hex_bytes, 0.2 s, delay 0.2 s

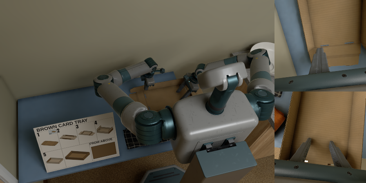R 351 1532 1049, -37 93 -9, -25 0 97, 60. L 113 1470 1058, -2 100 8, 25 8 -97, 0. Base. Camera 1550, 3 82 57, 100 -4 0

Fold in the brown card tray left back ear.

8008008008008008008737677248328347F97FFFF6800800800
